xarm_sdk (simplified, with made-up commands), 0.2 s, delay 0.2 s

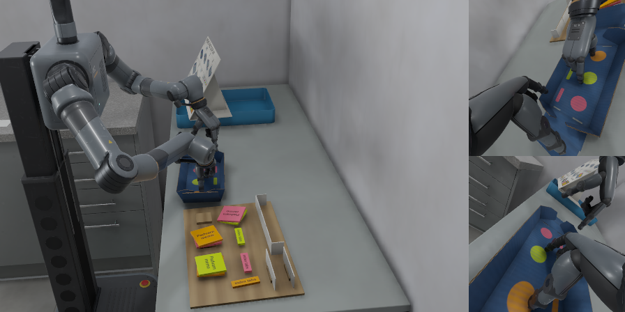R 443 -44 15, -1 2 -100, 14 99 2, 65, tips 17 -11 122, 28 98 126, 6 44 75, -13 40 67. L 459 127 99, -19 11 -98, -81 54 21, 69, tips 17 12 122, 29 -104 124, 6 -44 75, -13 -40 67. Base. Camera 454 -1511 909, 6 88 -47, 100 -9 -3
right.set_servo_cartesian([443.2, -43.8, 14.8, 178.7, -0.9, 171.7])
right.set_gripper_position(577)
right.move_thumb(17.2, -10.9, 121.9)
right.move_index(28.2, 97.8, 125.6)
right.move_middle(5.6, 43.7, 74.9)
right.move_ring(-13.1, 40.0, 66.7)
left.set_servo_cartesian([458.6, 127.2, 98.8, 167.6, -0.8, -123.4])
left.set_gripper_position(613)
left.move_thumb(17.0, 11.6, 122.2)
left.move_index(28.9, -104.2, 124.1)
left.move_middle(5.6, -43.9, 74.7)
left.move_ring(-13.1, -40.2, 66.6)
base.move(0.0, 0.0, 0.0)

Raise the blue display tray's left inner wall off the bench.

right.set_servo_cartesian([441.9, -47.4, -2.2, 179.5, -1.0, 172.0])
right.set_gripper_position(445)
right.move_thumb(15.1, -7.4, 122.6)
right.move_index(28.3, 94.5, 126.3)
right.move_middle(5.6, 43.8, 75.0)
right.move_ring(-13.1, 40.0, 66.8)
left.set_servo_cartesian([452.3, 155.6, 88.0, 177.3, -2.9, -143.2])
left.set_gripper_position(373)
left.move_thumb(17.1, -8.3, 116.6)
left.move_index(27.0, -85.9, 119.5)
left.move_middle(5.6, -43.9, 74.6)
left.move_ring(-13.0, -39.9, 67.1)
base.move(-0.1, 0.0, 0.0)
